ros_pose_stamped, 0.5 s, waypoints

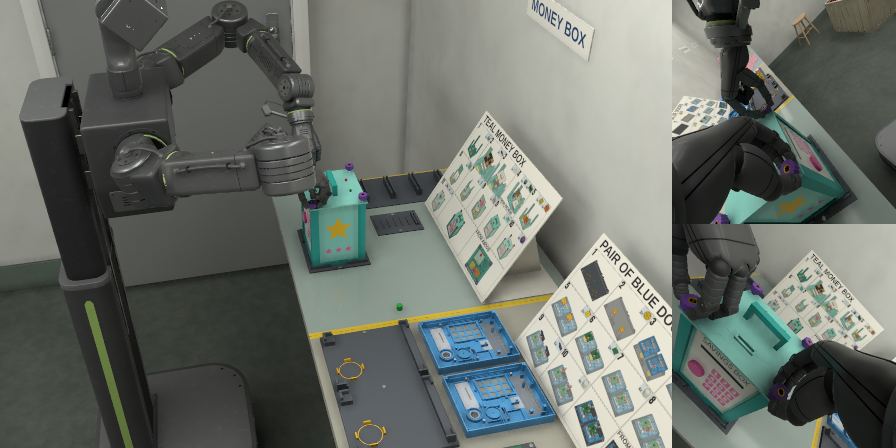R 413 -73 185, -1 0 -100, 99 12 -1, 13, tips 12 27 105, 20 53 105, 5 53 105, -8 33 52, -17 33 47. L 414 67 186, 0 2 -100, -2 100 2, 13, tips 14 -27 105, 20 -52 105, 5 -52 105, -9 -34 50, -18 -34 45. Base. Camera 198 -1426 1092, 16 80 -58, 98 -21 -2
right_pose: {position: {x: 0.4132, y: -0.0726, z: 0.1854}, orientation: {x: -0.664, y: -0.748, z: 0.002, w: 0.005}}
right_gripper: {position: 0.0133}
right_thumb: {thumb_x: 0.0119, thumb_y: 0.0270, thumb_z: 0.1045}
right_index: {index_x: 0.0197, index_y: 0.0534, index_z: 0.1047}
right_middle: {middle_x: 0.0054, middle_y: 0.0525, middle_z: 0.1048}
right_ring: {ring_x: -0.0078, ring_y: 0.0334, ring_z: 0.0521}
right_little: {little_x: -0.0173, little_y: 0.0328, little_z: 0.0474}
left_pose: {position: {x: 0.4142, y: 0.0672, z: 0.1864}, orientation: {x: -0.012, y: 1.000, z: 0.009, w: 0.003}}
left_gripper: {position: 0.0126}
left_thumb: {thumb_x: 0.0138, thumb_y: -0.0270, thumb_z: 0.1047}
left_index: {index_x: 0.0202, index_y: -0.0522, index_z: 0.1052}
left_middle: {middle_x: 0.0051, middle_y: -0.0522, middle_z: 0.1049}
left_ring: {ring_x: -0.0085, ring_y: -0.0338, ring_z: 0.0496}
left_little: {little_x: -0.0180, little_y: -0.0339, little_z: 0.0448}
base: {forward: 0.0000, left: 0.0000, turn_left: 0.000}

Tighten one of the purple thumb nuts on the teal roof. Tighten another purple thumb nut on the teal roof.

right_pose: {position: {x: 0.4146, y: -0.0731, z: 0.1859}, orientation: {x: -0.751, y: -0.660, z: 0.005, w: -0.001}}
right_gripper: {position: 0.0000}
right_thumb: {thumb_x: 0.0147, thumb_y: 0.0425, thumb_z: 0.0997}
right_index: {index_x: 0.0189, index_y: 0.0485, index_z: 0.1032}
right_middle: {middle_x: 0.0049, middle_y: 0.0463, middle_z: 0.1023}
right_ring: {ring_x: -0.0083, ring_y: 0.0334, ring_z: 0.0497}
right_little: {little_x: -0.0170, little_y: 0.0327, little_z: 0.0447}
left_pose: {position: {x: 0.4139, y: 0.0663, z: 0.1871}, orientation: {x: 0.120, y: 0.993, z: 0.001, w: -0.001}}
left_gripper: {position: 0.0006}
left_thumb: {thumb_x: 0.0137, thumb_y: -0.0426, thumb_z: 0.0995}
left_index: {index_x: 0.0188, index_y: -0.0442, index_z: 0.1025}
left_middle: {middle_x: 0.0049, middle_y: -0.0444, middle_z: 0.1019}
left_ring: {ring_x: -0.0084, ring_y: -0.0349, ring_z: 0.0478}
left_little: {little_x: -0.0180, little_y: -0.0348, little_z: 0.0430}
base: {forward: 0.0001, left: 0.0000, turn_left: 0.000}
